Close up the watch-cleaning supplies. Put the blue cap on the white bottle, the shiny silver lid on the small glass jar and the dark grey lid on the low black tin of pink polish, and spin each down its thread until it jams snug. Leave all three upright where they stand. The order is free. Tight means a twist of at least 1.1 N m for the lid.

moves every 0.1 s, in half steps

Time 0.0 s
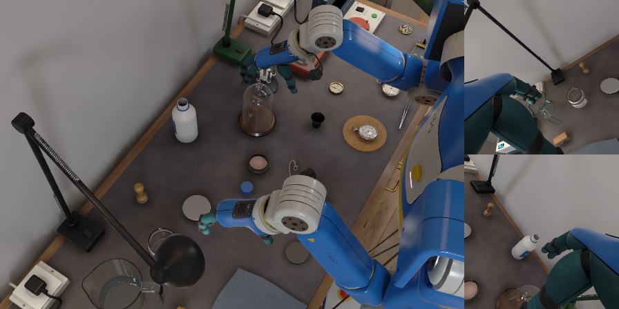C558 R522757463500600500404500526096t515488623i521606624m504606625e616752460 L503744363501600499597499474096t515512623i521394624m504394625e574757333

R501498498t500501500i500499500m500499500 L501498498
R498498492t500504501i500497501 L492496505496504502500e481500488
R492498479t500518504i500488503m500492500 L480494516488510507500e454498471
R485500467t500505501i500496501m500499500 L468494525482516510500e431494459
R481500462t500507501i500495501m500499500 L463494528476518511500e419488456
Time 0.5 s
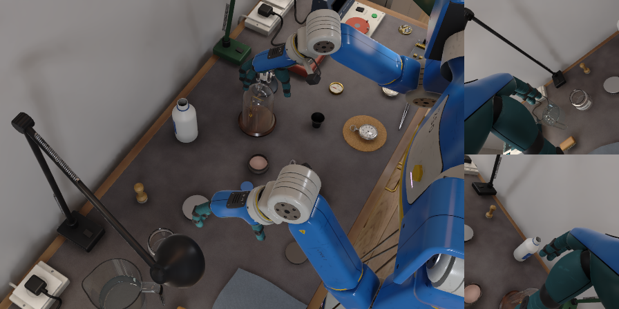C558 R520757459500600500404500526087t515498626i521598626m504602625e614753459 L498743366496600491595501468096t515512623i521394624m504394625e567757329

R481500462t500496499i500502499m500499500 L460494529476518511500e415482458
R484500466t500509501i500494501m500493500 L460492534475520513500e413476461
R487500468t500499499i500499499m500495500 L459492535475520513500e413470466
R488500471t500498499i500501499m500499500 L460492534474522514500e421470476
R487500468t500508500i500495500m500496500 L458494532475522513500e434472491
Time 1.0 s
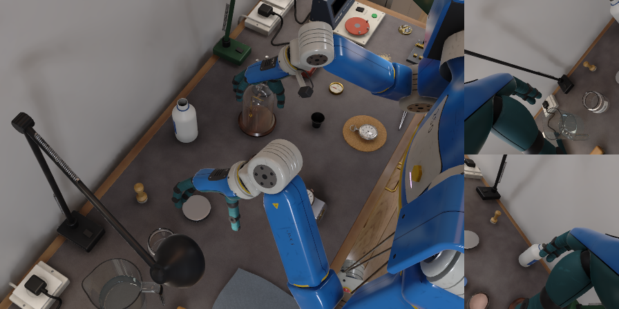C558 R517758453500600500404500526082t515500625i521595626m504598625e609754456 L489742372485595474589502454096t515512623i521394624m504394625e547751320

R485500467t500502500i500497500m500495500 L457494534475522513500
R484500466t500501499i500497499m500495500 L457492534475520513500
R485500467t500499500i500500499m500499500 L459492535474520514500
R485500467t501514500i500492501m500495500 L460492534474520514500
R485500467t500503500i500495500 L458494532474522514500
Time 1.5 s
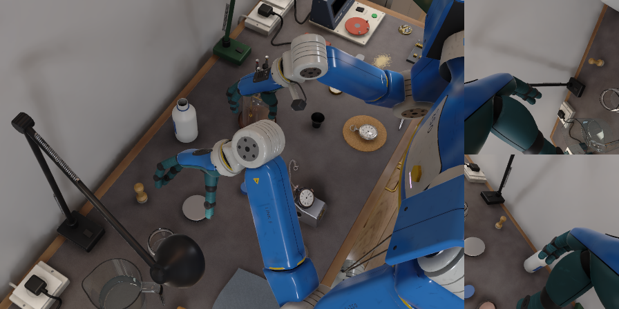C558 R512759444500600500404500526064t516510625i521588626m504591625e605755453 L476740381468584456579498439096t515512623i521394624m504394625e535745322

R484500466i500496500m500495500 L458494532475522513500
R485500464t500498499i500501499m500499500 L458494532475522513500
R485500464t500513499i500493500m500495500 L458494532475520513500
R484500466t500503500i500495500m500495500 L458494532474522514500
R484500469t500502500i500495500m500495500e479498496 L459494531474522514500
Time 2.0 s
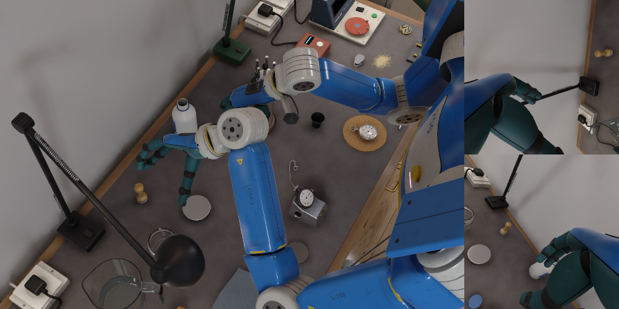C558 R508759437500600500404500527054t515514625i521581625m504584625e600755449 L465739388451569447568491427096t515512623i521394624m504394625e526738325

R485500467t500503500i500497500m500499500e480496502 L459494531474522514500
R483500463t501513498i500493499m500497499e476494508 L460494529475520513500
R480500457t500499500i500499500m500499500e466492512 L463494528478518512500
R477502450t500496500i500502500m500497500e462492507 L467496526479518510500
R476502449e461490501 L468496525481516511500
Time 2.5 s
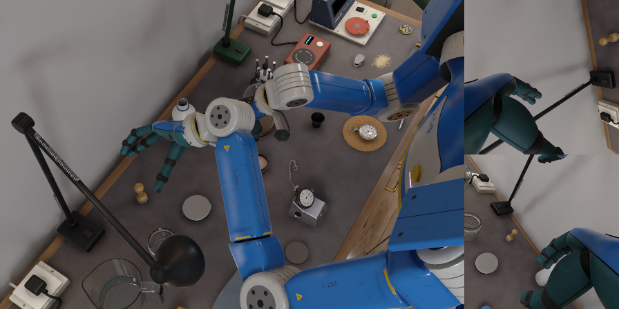C558 R503760427500600500404500526049t515515624i521579625m504581625e593754451 L455738395437553443557482420096t515512623i521394624m504394625e519731327

R481502459e469492500 L476496515486512508500
R491500477e482494503 L488496507
hold
R504496498
hold
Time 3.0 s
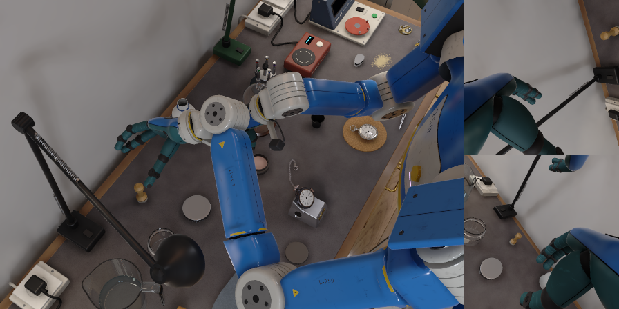C558 R501761423500600500404500526050t515514624i521580625m504580625e589753451 L452737397433549444554480419096t515512623i521394624m504394625e518729328

hold
hold
hold
R503496499 L504496498
hold
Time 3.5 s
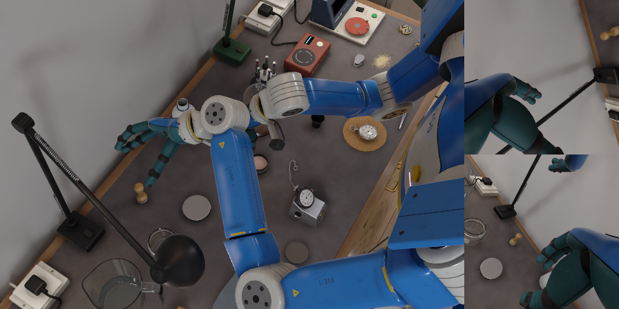C558 R501761423500600500404500526050t515514624i521580625m504580625e589753451 L453737397434549444554480419096t515512623i521394624m504394625e518729328

hold
hold
hold
B498500494
B495500481
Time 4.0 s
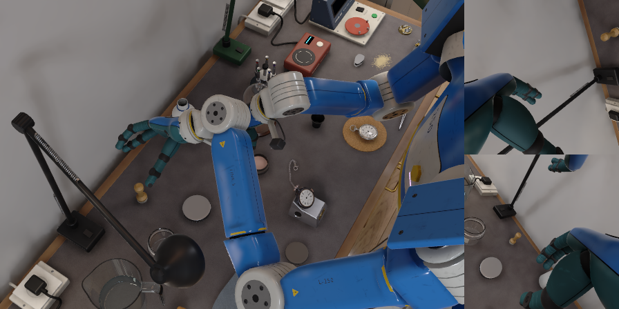C558 R502761424500600500404500527050t515514624i521580625m504580625e590753451 L453737398433549444553480418096t515512623i521394624m504394625e518729329

B491500469
B490499467
B493499478
hold
hold
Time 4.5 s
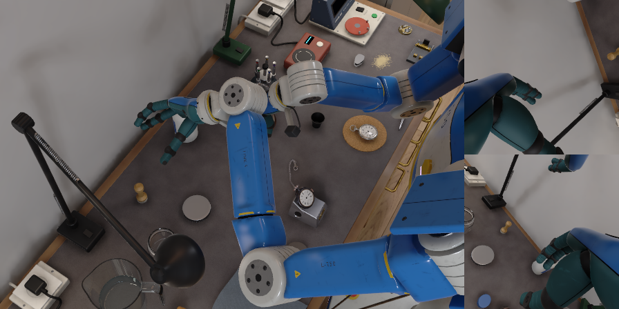C558 R511760432500600500406500535050t515514624i521580625m504580625e600753452 L460737410429548449547480414096t515512623i521394624m504394625e518729336

hold
hold
hold
hold
hold
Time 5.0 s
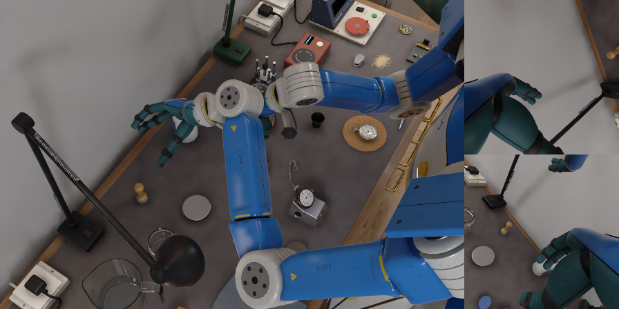C558 R509761431500600500406500534050t515514624i521580625m504580625e600753451 L459737409429549449547480414096t515512623i521394624m504394625e518729336

hold
L500498500
hold
hold
L504498498
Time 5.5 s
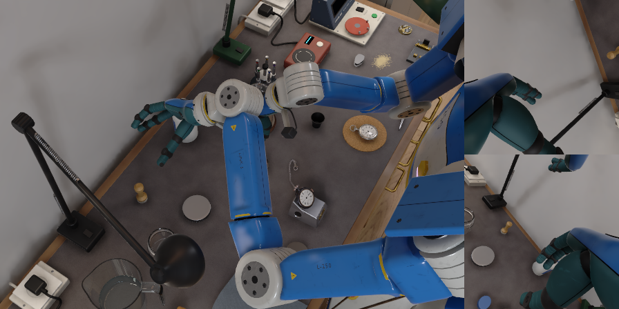C558 R509761431500600500406500534050t515514624i521580625m504580625e600753452 L459737409429549449547480414096t515512623i521394624m504394625e518729336

R503504499e498508499 L504504498e500508500
R503516499e498520499 L503516499e500520500
R501532498e497534501 L501532498e499534502
R501544498e499544502 L500544500e499544502
R501554498e502550501 L501554498e500550500
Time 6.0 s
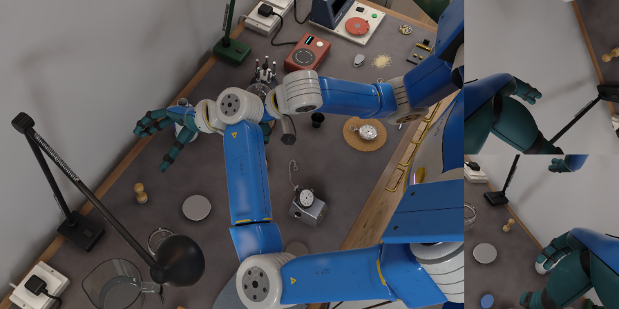C558 R509768431500600500406500534050t515514624i521580625m504580625e600758452 L459744409429549449547480414096t515512623i521394624m504394625e518735335

R503560499e506552499 L501558498e503554499
R503554499e503550499 L502554497e503552499
R503548499e500548500 L503548499e502550501
R501544498e497548501 L503544499e499546502
R501546498e498548499 L503546499e499546502
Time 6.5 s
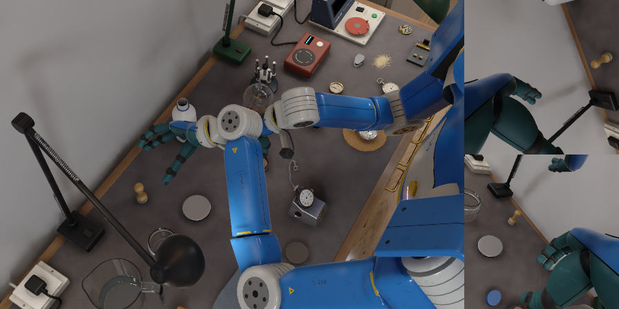C558 R509780431500600500406500534050t515514624i521580625m504580625e601770451 L459757409429549449547480414096t515512623i521394624m504394625e518747335

R501544498e497548501 L501544498e499546502
R501544498e497548501 L501544498e499548502
R503544499e497548501 L501544498e499548502
R503544499e497548501 L503544499e499548502
R503546499e498548499 L503546499e499548502
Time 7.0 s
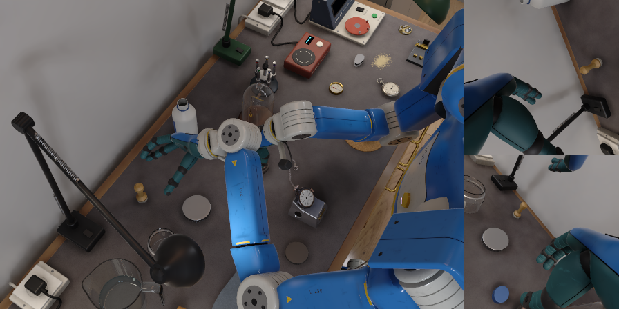C558 R509791431500600500406500534050t515514624i521580625m504580625e601781451 L459767409429549449547480414096t515512623i521394624m504394625e518758335

R501546498e498548499 L503546499e499548502
R501546498e498548499 L501546498e500548500
R501546498e497548501 L501544498e500548500
R501544498e497548501 L501542498e499548502
R502536501e493546500 L503534499e498544503
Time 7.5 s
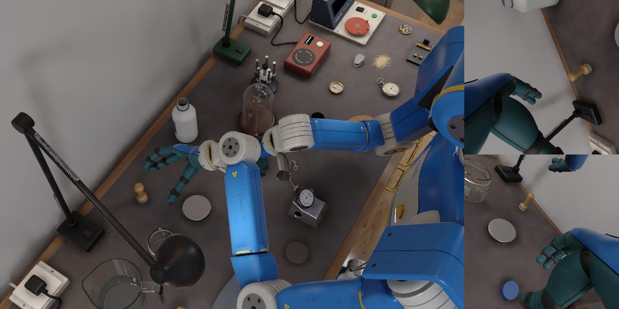C558 R509803431500600500406500534050t515514624i521580625m504580625e601793451 L459780409429549449547480414096t515512623i521394624m504394625e518770335

R502522501e492536502 L503524499e496534502
R503508499e493520500 Le496518502
R501500498
hold
hold
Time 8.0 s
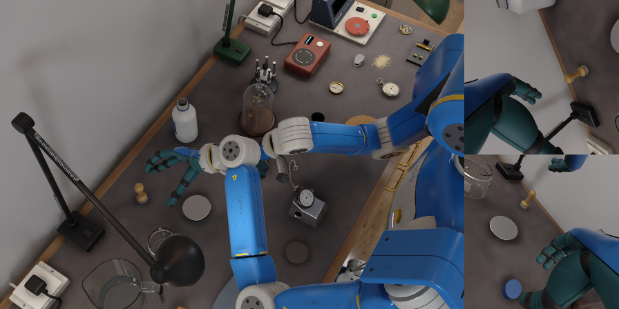C558 R509805431500600500406500534050t515514624i521580625m504580625e599798452 L459782409429549449547480414096t515512623i521394624m504394625e518774336

hold
hold
R501500498500486500500
R500500500500472500500
R499500502500462500500
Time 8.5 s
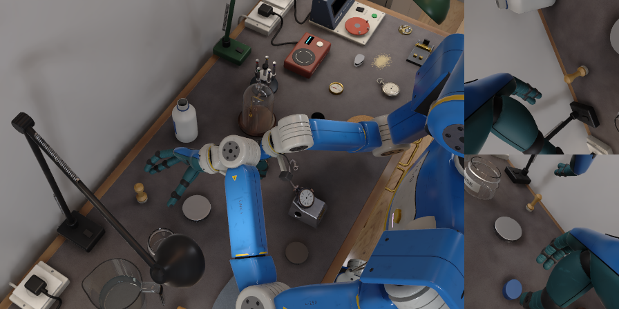C558 R509806431500600500403500524050t515514624i521580625m504580625e600797453 L459782409429549449547480414096t515512623i521394624m504394625e518774336

R499500502500462500500
R499498502500474500500
hold
hold
hold
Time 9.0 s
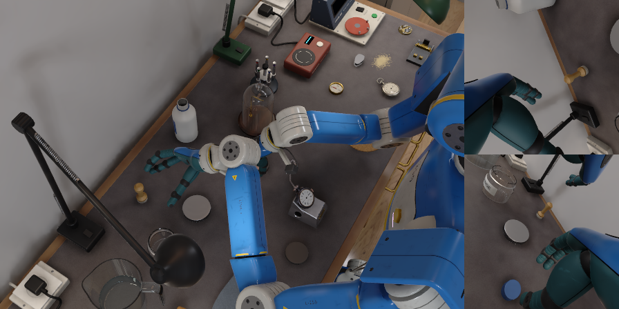C558 R509806432500600500400500509050t515514624i521580625m504580625e601796458 L459782409429549449547480414096t515512623i521394624m504394625e518774336

Rt500499500i500501500
Rt500493501i501508502m500504501
Rt500484501i501514501m501513501
Rt500478499i502520499m502521500
Rt500481497i502518497m502521499
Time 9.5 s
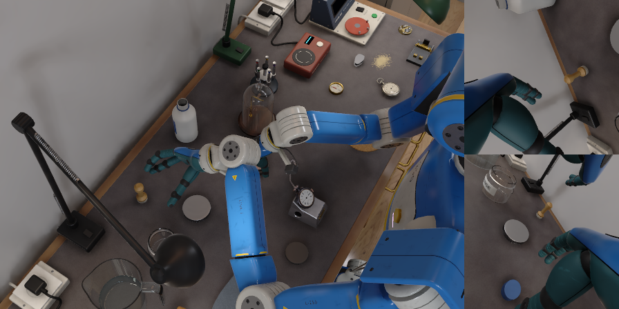C558 R509806432500600500400500510087t515495625i523598626m506597626e601796458 L459782409429549449547480414096t515512623i521394624m504394625e518774336

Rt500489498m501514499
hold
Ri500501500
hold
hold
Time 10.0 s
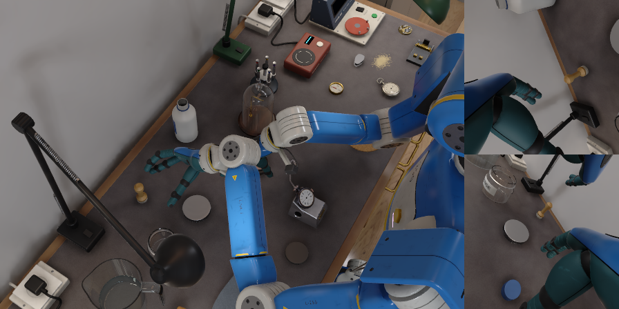C558 R509806432500600500400500510096t515488623i524606624m506606625e601796458 L459782409429549449547480414096t515512623i521394624m504394625e518774336

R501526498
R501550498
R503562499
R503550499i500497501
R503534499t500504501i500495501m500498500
